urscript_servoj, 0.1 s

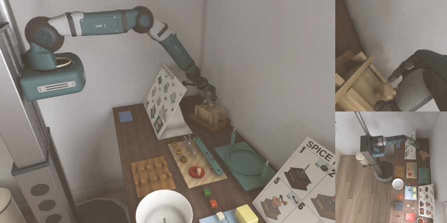R joints 0 80 63 -3 -19, 772 9 896, 10 -20 -98, 96 27 4, 26, tips 15 18 124, 15 75 125, 6 43 74. Torso joints 848. Base. Camera 115 -851 1456, 36 79 -50, 91 -42 -2
servoj([-0.0084, 1.3909, 1.0938, -0.0585, -0.3354])
rq_move(185)
set_thumb([0.015, 0.018, 0.124])
set_index([0.015, 0.075, 0.125])
set_middle([0.006, 0.043, 0.074])
set_torso([0.848])
set_base([0.000, 0.000, 0.0000])

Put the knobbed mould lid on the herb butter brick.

servoj([-0.0091, 1.3772, 1.1063, -0.0573, -0.3350])
rq_move(186)
set_index([0.015, 0.076, 0.125])
set_middle([0.006, 0.044, 0.074])
set_base([0.000, 0.000, 0.0004])
